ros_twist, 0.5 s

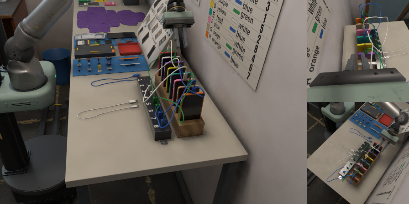R 661 -262 211, 0 -69 -72, -100 -1 0, 19. Base. Camera 335 -1148 621, 20 78 -59, 97 -22 4

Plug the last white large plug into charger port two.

twist: {linear: {x: -0.054, y: -0.141, z: -0.004}, angular: {x: 0.12, y: 0.00, z: -0.02}}
gripper: {position: 0.019}
cmd_vel: {linear: {x: 0.000, y: 0.000}, angular: {z: 0.000}}
